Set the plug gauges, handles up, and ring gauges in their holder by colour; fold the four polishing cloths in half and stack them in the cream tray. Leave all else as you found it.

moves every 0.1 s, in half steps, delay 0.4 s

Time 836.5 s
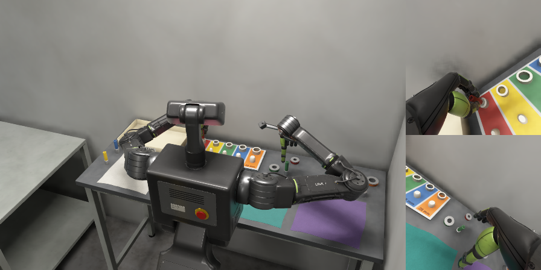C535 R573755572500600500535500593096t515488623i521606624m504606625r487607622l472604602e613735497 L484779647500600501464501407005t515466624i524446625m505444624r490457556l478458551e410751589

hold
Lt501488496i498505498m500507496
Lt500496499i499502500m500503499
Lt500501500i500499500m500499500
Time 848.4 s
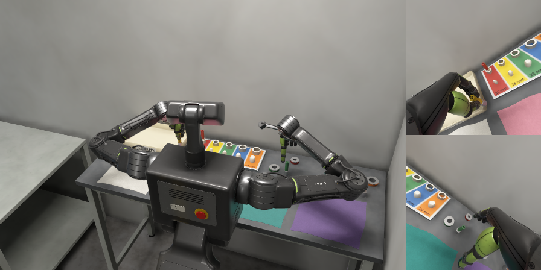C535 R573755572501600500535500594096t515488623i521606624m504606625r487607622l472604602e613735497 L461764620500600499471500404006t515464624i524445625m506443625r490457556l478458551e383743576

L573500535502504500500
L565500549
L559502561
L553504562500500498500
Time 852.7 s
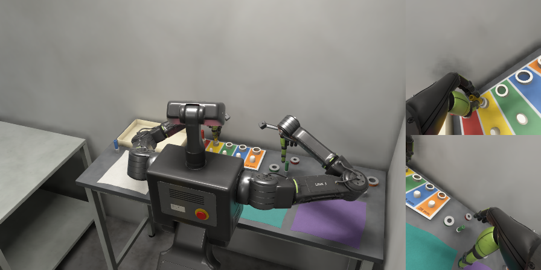C535 R573755572500600500535500593096t515488623i521606624m504606625r487607622l472604602e613735497 L500779641500600500465500407004t515464624i524446625m505442625r490457556l478458551e423752591

Lt500497499i500501499m500502499
Lt500501500i500499500m500499500
Lt500503500i500497500m500497500
Lt500505500i500494500m500495500
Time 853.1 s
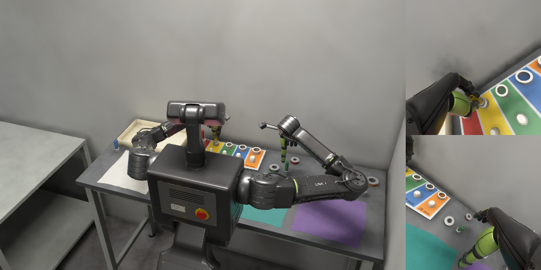C535 R573755572500600500535500594096t515488623i521606624m504606625r487607622l472604602e613735497 L500778641500600500465500406004t515464624i524446625m505442625r490457556l478458551e423752591

Lt500511500i500486500m501489500r500503503l500501501
Li499488500m501492500r500502506l500502505
Lt500505500i499493500r500501505l500501504
Lr500500503l501501506
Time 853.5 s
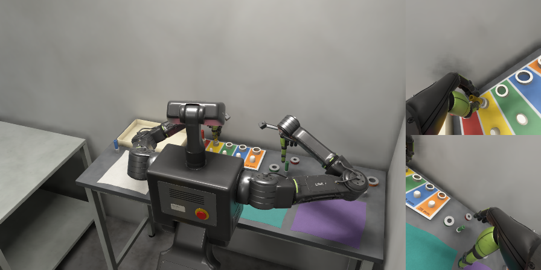C535 R573755572500600500535500594096t515488623i521606624m504606625r487607622l472604602e613735497 L501778641500600500465500407010t515466624i524444625m505440626r490457556l478458551e423752591

Lt500499500r500500502
Ll501501504
Lr500500502l500500502
Lr500500502
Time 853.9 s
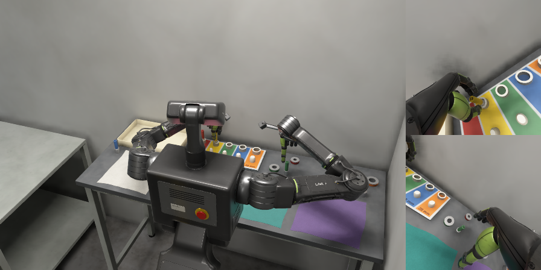C535 R573755572500600500535500593096t515488623i521606624m504606625r487607622l472604602e613735497 L501779641500600500465500407029t515475624i523432625m506431625r490459561l478460556e423752591

hold
Lr500500502
L498496498
L496486497
L498472500
L498458500
L498448498
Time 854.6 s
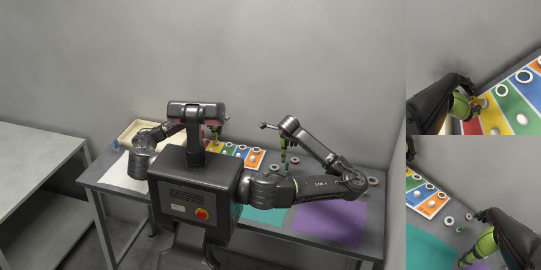C535 R573755572500600500535500593096t515488623i521606624m504606625r487607622l472604602e613735497 L501779641500600500465500407028t515475624i523432625m506431625r491460565l479461559e423752591

L490442496
L480442499
L456456499500496500500
L434472497500494500500
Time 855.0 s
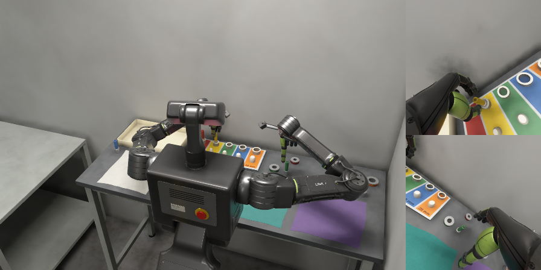C535 R573755572500600500535500593096t515488623i521606624m504606625r487607622l472604602e613735497 L500772641500600500465500406028t515475624i523432625m506431625r491460566l479461559e424749593

L417488496500494500500
L409496497500494500500t500505500i500495500m500496500
L407498497498492500500e421496475
L408498495498492500500
